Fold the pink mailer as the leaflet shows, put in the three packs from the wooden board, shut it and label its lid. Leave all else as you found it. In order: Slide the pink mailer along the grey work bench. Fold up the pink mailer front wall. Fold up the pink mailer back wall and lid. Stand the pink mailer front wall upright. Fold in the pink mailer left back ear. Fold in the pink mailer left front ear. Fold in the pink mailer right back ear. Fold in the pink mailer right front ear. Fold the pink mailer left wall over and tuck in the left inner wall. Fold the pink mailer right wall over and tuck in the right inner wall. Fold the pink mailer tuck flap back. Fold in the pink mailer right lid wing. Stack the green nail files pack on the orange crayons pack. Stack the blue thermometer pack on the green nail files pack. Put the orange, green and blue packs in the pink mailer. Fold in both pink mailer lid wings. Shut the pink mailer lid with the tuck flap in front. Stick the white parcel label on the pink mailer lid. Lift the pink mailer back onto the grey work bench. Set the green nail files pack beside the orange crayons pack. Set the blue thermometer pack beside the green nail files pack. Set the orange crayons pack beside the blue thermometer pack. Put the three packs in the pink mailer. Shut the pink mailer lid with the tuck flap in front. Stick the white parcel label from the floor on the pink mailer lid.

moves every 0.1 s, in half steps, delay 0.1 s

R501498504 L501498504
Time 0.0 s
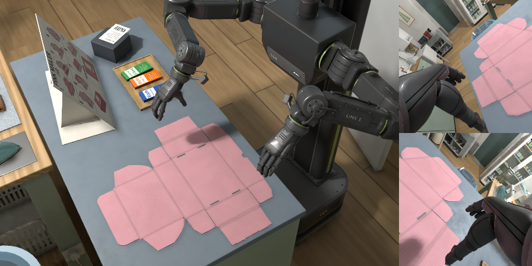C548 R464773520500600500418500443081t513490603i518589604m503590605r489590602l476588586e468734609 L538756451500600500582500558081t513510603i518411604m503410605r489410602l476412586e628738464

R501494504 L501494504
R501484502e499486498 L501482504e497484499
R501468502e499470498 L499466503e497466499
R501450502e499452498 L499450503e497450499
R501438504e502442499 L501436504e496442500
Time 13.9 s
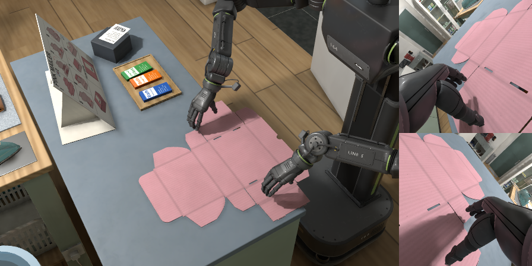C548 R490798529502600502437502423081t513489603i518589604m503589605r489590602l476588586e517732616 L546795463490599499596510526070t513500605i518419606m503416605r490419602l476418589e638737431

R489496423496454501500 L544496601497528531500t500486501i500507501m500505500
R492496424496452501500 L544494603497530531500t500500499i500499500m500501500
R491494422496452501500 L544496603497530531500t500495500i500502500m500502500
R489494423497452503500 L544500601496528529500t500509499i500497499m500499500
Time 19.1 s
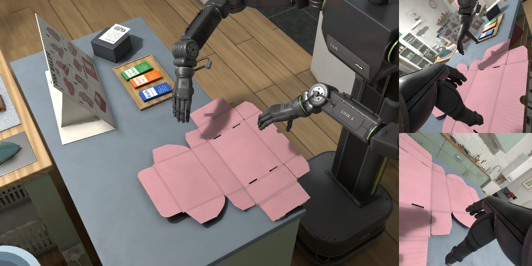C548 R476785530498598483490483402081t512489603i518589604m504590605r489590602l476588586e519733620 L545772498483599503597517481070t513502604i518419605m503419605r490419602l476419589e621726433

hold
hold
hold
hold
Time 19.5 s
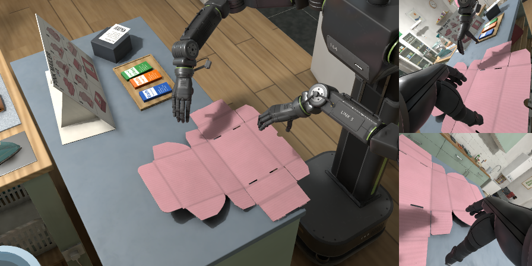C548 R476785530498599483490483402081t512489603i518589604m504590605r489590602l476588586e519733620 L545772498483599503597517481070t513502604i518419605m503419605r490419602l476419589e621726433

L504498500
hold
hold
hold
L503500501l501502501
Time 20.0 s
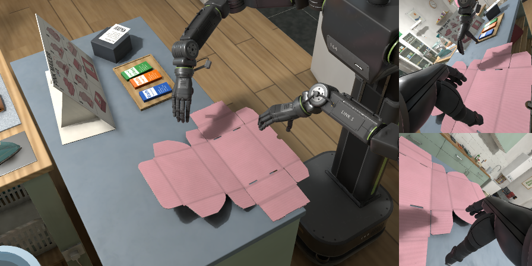C548 R476785530498599483490483402081t512489603i518589604m504590605r489590602l476588586e519733620 L545772498483599503597517481070t513502604i518419605m503419605r490419602l476419589e621726432

Lt514492502i501493498m500497500r500499500
Lt537472497i502482494m500488499r499492499l500500501
Lt547449482i503473487m500471495r498478494l496493497
Lt532434466i504470480m500463487r497472489l492483489
Lt503438461i503479483m501470485r497471483l491481485
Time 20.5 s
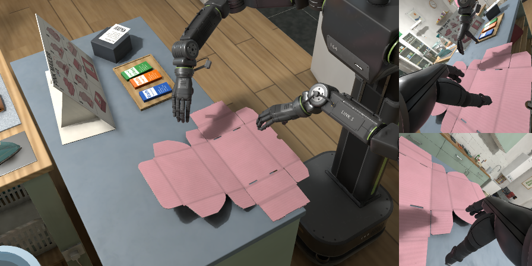C548 R476785530498599483490483402081t512489603i518589604m504590605r489590602l476588586e519733620 L545772498483599503597517481057t557467596i520397596m503397603r488404599l475416588e621726433

Lt486459473m501486490r498481486l493483485
Lt485479486i501495495m500492492l497492491
Lt493493495m500494494r499496496
Rt501500500 Lt495497499i500499499l499498497
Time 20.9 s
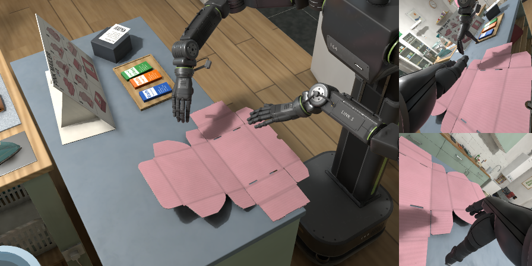C548 R476785530498599483490483402081t512489603i518589604m504590605r489590602l476588586e519733620 L545772498483599503597517481025t551415562i523380582m504374589r486380583l467399574e621726433

Rt515509502i501505498m500502500 Lt496499501
Rt539531498i502515492m500513498r499506498l499501499
Rt549556484i504525483m500523493r498517492l497503498
Rt532572467i504525481m500529487r497522488l494509493
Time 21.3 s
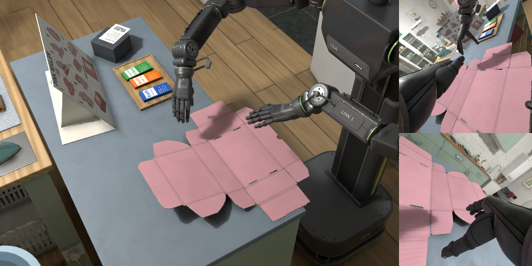C548 R476785530498599483490483402079t540507604i519598600m504598604r489594601l476588586e519733620 L545772498483599503597517481025t547413563i522380581m504371585r485379582l467399574e621726433

Rt499569462i503516486m500521487r497522484l491516486
Rr498513490l493512489
Rt483521488i500502497m500508492r499508493
Rt490507497i500503496r499504496
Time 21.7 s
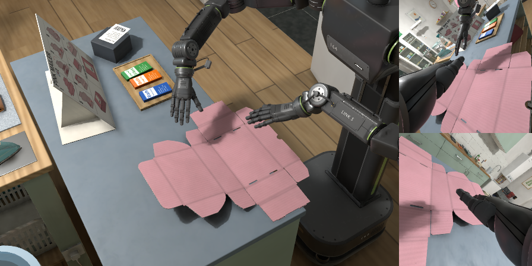C548 R476785530498599483490483402028t558580566i522617585m504623591r486617586l468600575e519733620 L545772498483599503597517481025t547413563i522380581m504371585r485379582l467399574e621726433

R501500502t494503499l499502498 L504506499501498502500
R494510507498502501500i500502498 L506542493500490504500
R484522515496502501500r500501499l500502498 L510586487501482508500e517562504
R478534521496502501500l500500499 L515618483501478513500e523582510
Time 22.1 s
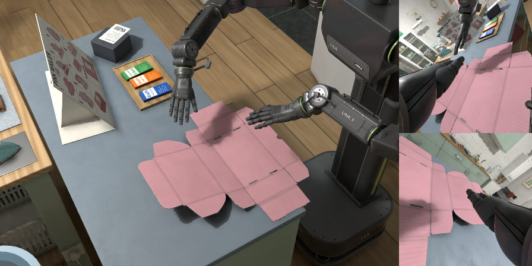C548 R475785530498598483490483402025t547587563i522620581m504629586r485621582l467603572e519734620 L545774498482598503597518483025t546413563i522380581m504371585r485379582l467399574e622728433

R475538523496504500500 L516628481501476513500
R475538523 L514622486500480511500
R475538523496504501500 L512610491
R473538525496504501500 L507598497500494504500
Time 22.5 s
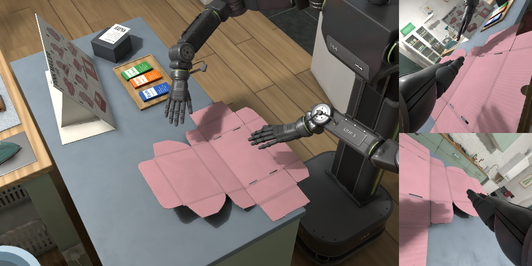C548 R470792534498598480488480403025t546587563i522621581m504629586r485622582l467603571e520739620 L547797495475597501597525496025t546413563i522380581m504371585r485379582l467399574e627745435

R473538525 L506588498
R473536525496502501500 L504574500e500536517
R475538523496502501500 L502562499
R475538523496504501500 L503552501
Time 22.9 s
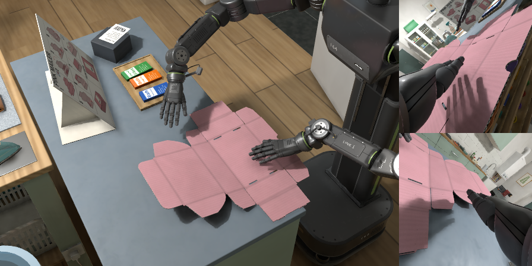C548 R465798538497597478487478403025t546587563i522621581m504629586r485622582l467603571e521743618 L547811494474597500597526498025t546413563i522380581m504371585r485379582l467399574e628752438

R476536522496504501500 L503544501
R485526517 L503530501
Lm500503503
Lm500505505l500499498
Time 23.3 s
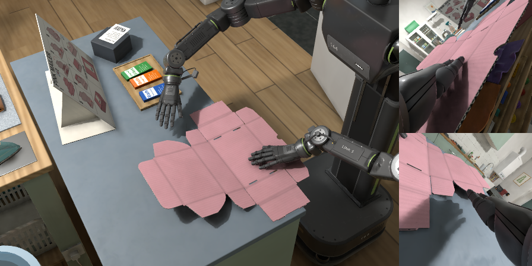C548 R462804541496597476485476404025t546587563i522621581m504629586r485622582l467603571e521746616 L547817494472596500596528498028t546413563i522377578m503367581r485376578l467397573e629755440

Lm501505506
Lm501506508r501504505
Li501504505m501507508l500500498
Lm501507509r501505506
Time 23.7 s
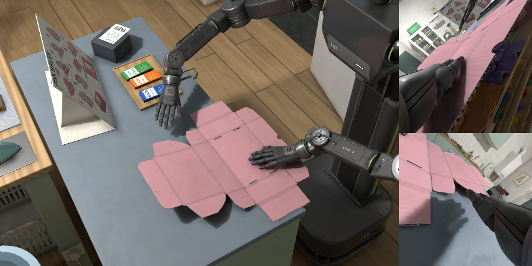C548 R461804541496597476485476404025t546587563i522621581m504629586r485622582l467603571e521747616 L547817494470596500596530498029t546413563i522376577m503367580r485375578l467397572e629756440

Li501505506m501506508r501506507l500500498
R497498499 Li501506507l500500498
Lm501509510r501507507l500500498
Li501506507m501510511r501507508l500500497
Li501506507l499499496
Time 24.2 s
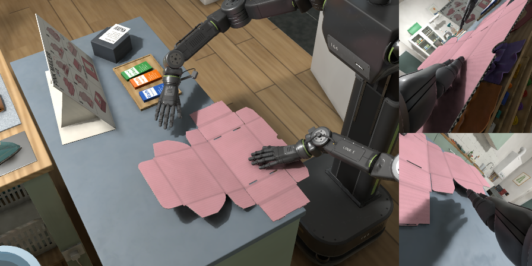C548 R461804541496597476485476404025t546587563i522621581m504629586r485622582l467603571e521747616 L547817494470595500595530498028t546413563i522377578m503368581r485376579l467397572e629756440

Li501507508l500499497
Lm501510511r501507508l500501502
Li501508509m501511511r501508508l500501503
R499512492 Lm501511512r501508509
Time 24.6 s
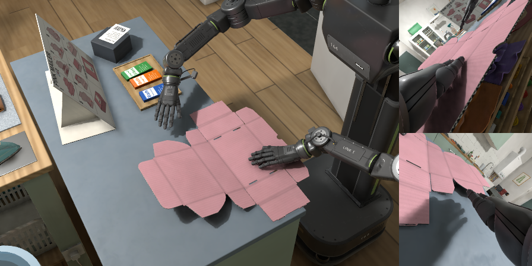C548 R461804541496597476485476404025t546587563i522621581m504629586r485622582l467603571e521747616 L547817494470595500595530498027t546413563i523378579m504369582r485377580l467397571e629756440

R498536477 Li501508509m501512512
R497552460500498500500 Lr502508508
R499554447 Li501507507m501512512
R503540441 Lm501512512
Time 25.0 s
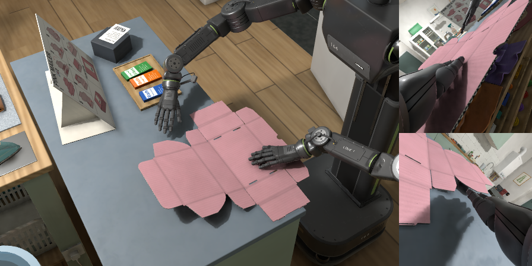C548 R460809538496597476485476404025t546587563i522621581m504629586r485622582l467603571e521749610 L547817494469595500595531498026t546413563i522379581m504370584r485378581l466397572e629756440

R507522435 Lm501513512r501508508
R507500435498498501500 Li500508508
R501482437492494501500 Lm501513513
R502456454488484502500
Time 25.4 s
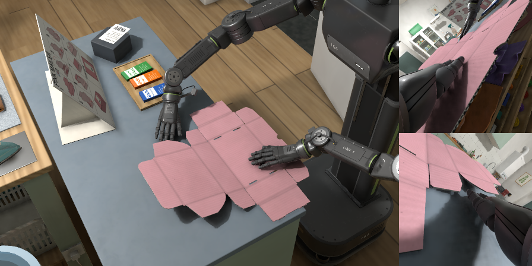C548 R461814527497597475487475404025t546587563i522621581m504629586r485622582l467603571e521752596 L547817494469595500595531498026t546413563i523379581m504370584r485378581l466397572e629756440

R505426479484472502500e486472482 Lm501513513
R517404504486464501500 L506516500m501514513
R535394525489460500500
R558402538495460498500 Lr501508508
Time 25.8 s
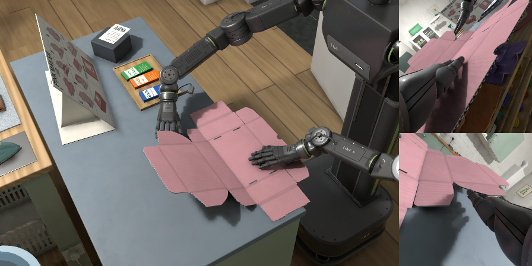C548 R462802523500594467502467406024t546587563i522620582m504629586r485622582l467603571e519748598 L547816494469595500595531498026t546413563i523379581m504370584r485378582l466397572e629756440

R580416546499462496500 Li500508508m501515513
R596444542501462491500i501502498 Lm501515514
R607476531504460481500e506494549
R609508516504460473500i504502498e503504514 Lr501507508
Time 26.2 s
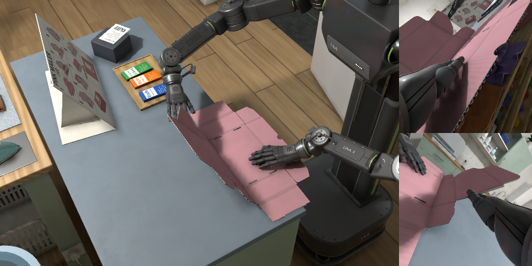C548 R475789530509594467522466409025t546587563i519620582m504629586r485622582l467603571e519744612 L547816494469595500595531498025t546413563i523380581m504371585r485379582l466397572e630756440

R603534499507462467500i504500500
R594550493510466464500i504499501
R585560497513472463500i505499501 Lr501508508
R574562503515480466500t499501500i505499500 Lm500515514r501509509
